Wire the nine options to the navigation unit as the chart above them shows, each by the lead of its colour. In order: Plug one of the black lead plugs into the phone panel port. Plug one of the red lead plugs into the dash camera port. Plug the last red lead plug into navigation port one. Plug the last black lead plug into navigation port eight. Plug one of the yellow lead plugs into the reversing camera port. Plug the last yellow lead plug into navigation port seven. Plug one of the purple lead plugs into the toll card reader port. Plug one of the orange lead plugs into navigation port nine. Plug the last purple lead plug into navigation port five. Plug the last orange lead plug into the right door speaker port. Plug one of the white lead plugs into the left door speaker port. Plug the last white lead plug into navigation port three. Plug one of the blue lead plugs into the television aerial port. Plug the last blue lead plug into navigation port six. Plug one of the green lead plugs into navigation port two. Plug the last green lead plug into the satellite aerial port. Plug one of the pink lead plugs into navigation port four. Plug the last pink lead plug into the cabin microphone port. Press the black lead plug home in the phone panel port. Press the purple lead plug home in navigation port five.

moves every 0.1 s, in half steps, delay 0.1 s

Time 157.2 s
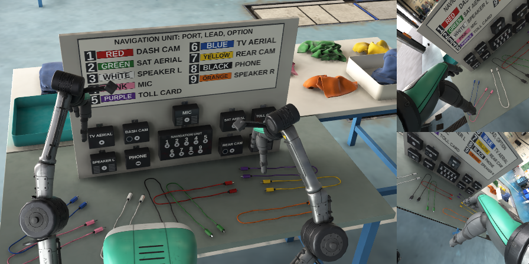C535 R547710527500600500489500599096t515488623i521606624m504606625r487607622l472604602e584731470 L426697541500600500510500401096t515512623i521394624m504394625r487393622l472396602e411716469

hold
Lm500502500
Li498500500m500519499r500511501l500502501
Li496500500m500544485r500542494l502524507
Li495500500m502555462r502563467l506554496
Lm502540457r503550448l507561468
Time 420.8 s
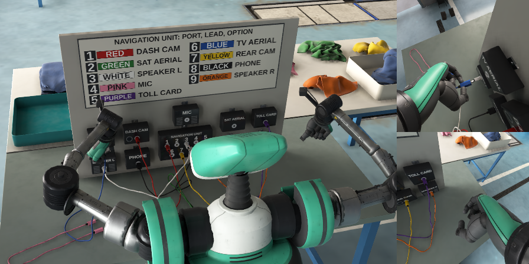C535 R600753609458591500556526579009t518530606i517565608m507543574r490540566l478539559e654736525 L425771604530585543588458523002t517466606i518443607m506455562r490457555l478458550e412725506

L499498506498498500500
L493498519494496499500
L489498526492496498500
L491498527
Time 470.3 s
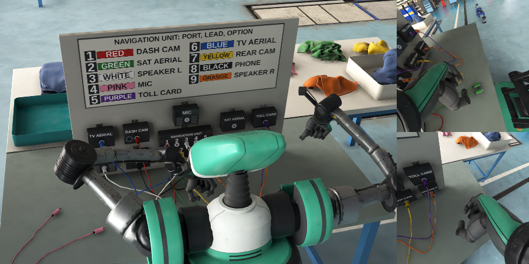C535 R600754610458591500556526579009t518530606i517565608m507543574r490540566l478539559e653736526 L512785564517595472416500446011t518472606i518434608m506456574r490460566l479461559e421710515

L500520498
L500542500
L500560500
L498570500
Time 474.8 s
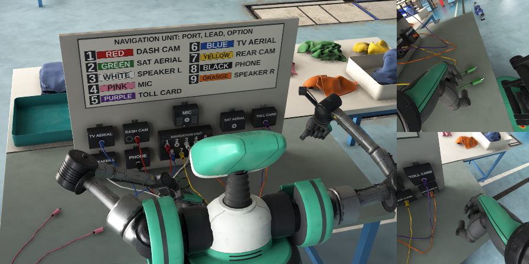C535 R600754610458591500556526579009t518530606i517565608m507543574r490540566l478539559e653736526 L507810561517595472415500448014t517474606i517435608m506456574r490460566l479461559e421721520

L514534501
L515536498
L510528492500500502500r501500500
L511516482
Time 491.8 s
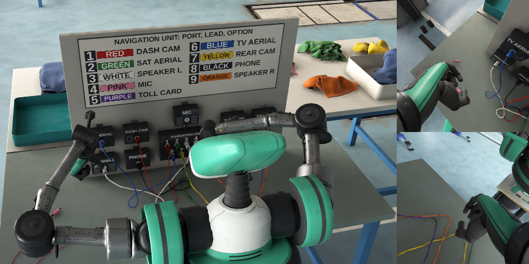C535 R541778583522593528561510421012t518528606i517566608m507543574r490540566l478539559e590710571 L419759568544585529590460481010t517471606i517435608m506456574r490460566l478460559e404731468

R443516481497554503500 L482470475503534521500
R453518482497554503500e476514506 L492478483502526515500
R464520487497556503500e491512504 L498490491500514508500
R474522489497556503500
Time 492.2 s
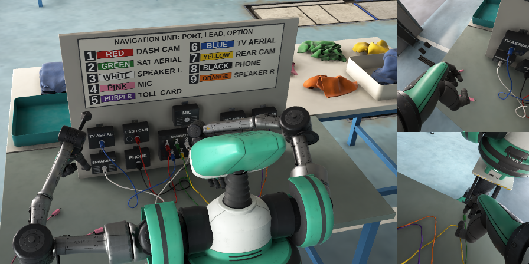C535 R530781578532594516525508404012t518528606i517566608m507543574r490540566l478539559e581714573 L412754562538590521587473460010t517471606i517435608m506456574r490460566l478460559e404735463

R484524490497556503500
R492524492497556505500
R496526491495556505500
R498526491495554505500
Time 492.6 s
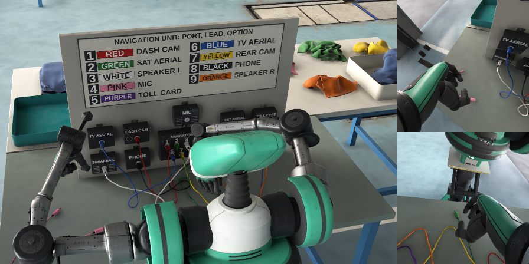C535 R526786575534594500485506401012t518528606i517566608m507543574r490540566l478539559e584718574 L412754562537591520587474458010t517471606i517435608m506456574r490460566l478460559e404736462

R498524491497554503500 L500498500
R499526489497554503500
R499528489497554503500
R499532489497552505500
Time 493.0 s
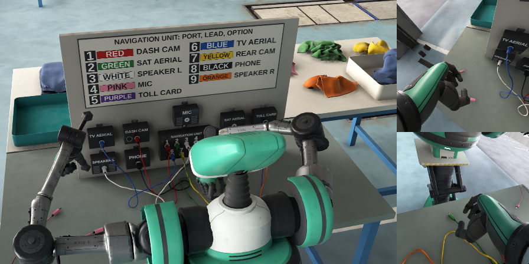C535 R525792572530594485448503415012t518528606i517566608m507543574r490540566l478539559e593721574 L412754562537591520587474458010t517471606i517435608m506456574r490460566l478460559e404735463

R500554492499540504500
R499574496500524502500e514526501
R499574498500510502500e497528505
R498558500
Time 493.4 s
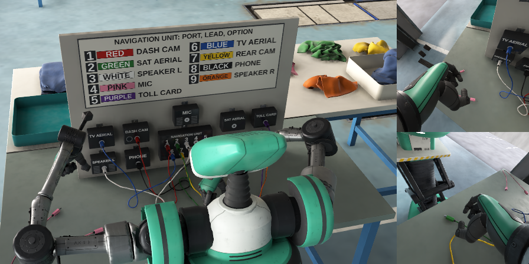C535 R524803570523594475425501433012t518528606i517566608m507543574r490540566l478539559e600725574 L412754562537591520587474458010t517471606i517435608m506456574r490460566l478460559e404735463

R500532500
hold
hold
hold
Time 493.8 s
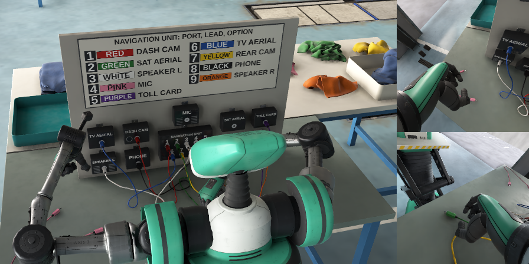C535 R524811570522594475425500434012t518528606i517566608m507543574r490540566l478539559e599729574 L412754562537591520587474458010t517471606i517435608m506456574r490460566l478460559e404735463

hold
hold
R507510487500502500500
R513522474
R513528472
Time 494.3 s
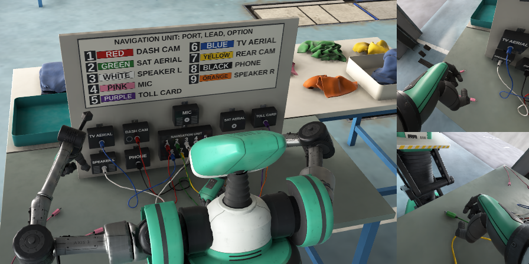C535 R525812569521594475424500435012t518528606i517566608m507543574r490540566l478539559e600729574 L412754562537591520587474458010t517471606i517435608m506456574r490460566l478460559e404735463

R509526480
R507526489
R503524495
R500514498502502500500
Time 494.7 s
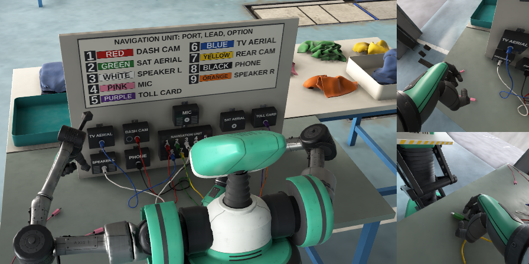C535 R527818565521594475424500435012t518528606i517566608m507543574r490540566l478539559e601731574 L412754562537591520587474458010t517471606i517435608m506456574r490460566l478460559e404735462

hold
R502506500500500500500t499505501i500496501
hold
hold
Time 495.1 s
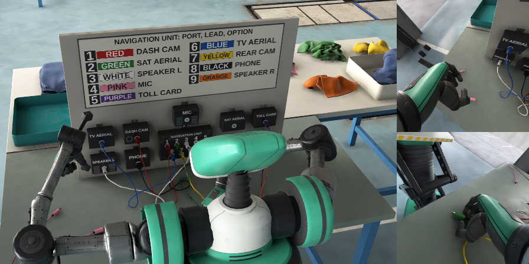C535 R527819565521595476424500435011t518528606i518565607m507543574r490540566l478539559e602731574 L412754562537591520587474458010t517471606i517435608m506456574r490460566l478460559e404735462

Ri500495500
Rt499502500
Rt499502500i500495500
Rt500502499i501497499
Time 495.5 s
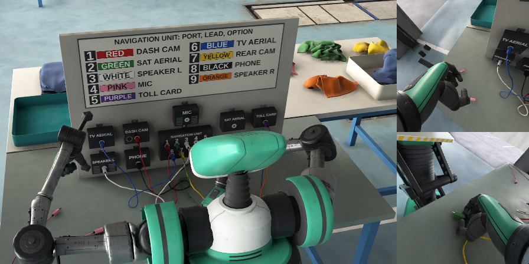C535 R527819565521595476424500435004t518532606i518560607m507543574r490540566l478539559e602732574 L412754562537591520587474458010t517471606i517435608m506456574r490460566l478460559e404735463

Rt501510495i502491495m500500498r500500498l501500498
Rt501517490i503485490m500500497r500500497
Rt501518490i503484490m500500497r500500497l501500497
Rt502519491i503483491m500500497r500500497
